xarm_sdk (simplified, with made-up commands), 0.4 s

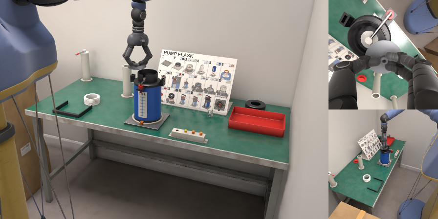R 673 -280 314, -1 3 -100, -65 76 3, 10, tips 0 -17 158, 15 14 160, -15 15 160. Base. Camera -838 -968 846, 85 30 -43, 34 -94 2
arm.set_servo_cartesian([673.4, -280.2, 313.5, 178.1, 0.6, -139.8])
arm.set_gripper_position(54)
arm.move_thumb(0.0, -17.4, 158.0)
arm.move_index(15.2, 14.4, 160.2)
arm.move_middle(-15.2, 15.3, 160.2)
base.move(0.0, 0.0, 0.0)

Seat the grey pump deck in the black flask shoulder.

arm.set_servo_cartesian([673.1, -340.9, 309.2, 177.9, 0.6, -139.8])
arm.set_gripper_position(0)
arm.move_thumb(0.0, -12.5, 155.9)
arm.move_index(15.2, 9.8, 158.0)
arm.move_middle(-15.2, 9.4, 157.3)
